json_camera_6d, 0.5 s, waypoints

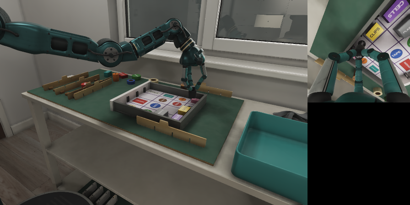R 165 -69 812, 12 91 39, -92 -5 39, 17, tips 0 -15 153, 15 8 152, -15 9 152. Base. Camera 407, 1 -90 -43
{"arm": {"position": [0.165, -0.069, 0.812], "rotation": [-0.377, 0.403, -0.834, -0.919, -0.048, 0.392], "gripper": 0.017, "thumb": [0.000, -0.015, 0.153], "index": [0.015, 0.008, 0.152], "middle": [-0.015, 0.009, 0.152]}, "base": [0.000, 0.000, 0.000]}

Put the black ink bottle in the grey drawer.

{"arm": {"position": [0.165, -0.051, 0.821], "rotation": [-0.376, 0.397, -0.837, -0.922, -0.071, 0.381], "gripper": 0.002, "thumb": [0.000, -0.011, 0.151], "index": [0.010, 0.006, 0.150], "middle": [-0.010, 0.004, 0.150]}, "base": [0.000, 0.000, 0.000]}
